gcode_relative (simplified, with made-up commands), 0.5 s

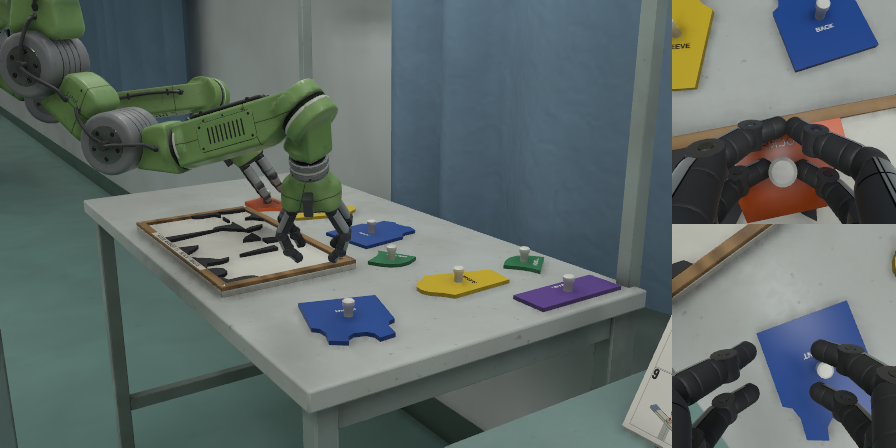R 397 -408 123, 22 31 -93, 81 -58 0, 39, tips 18 -28 146, 18 28 147, -18 28 147, -18 -28 147. L 533 40 112, 51 -11 -85, -21 -98 0, 0, tips 18 8 146, 18 -5 146, -18 -16 146, -18 15 146. Base. Camera -160 -1426 491, 49 83 -27, 86 -51 -2

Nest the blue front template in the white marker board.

T1 G91 G1 X28.1 Y-21.6 Z-24.3 A0.0 B0.0 C0.0 S39.7
T2 G91 G1 X3.3 Y-5.0 Z-37.4 A0.0 B0.0 C0.5 S0.0
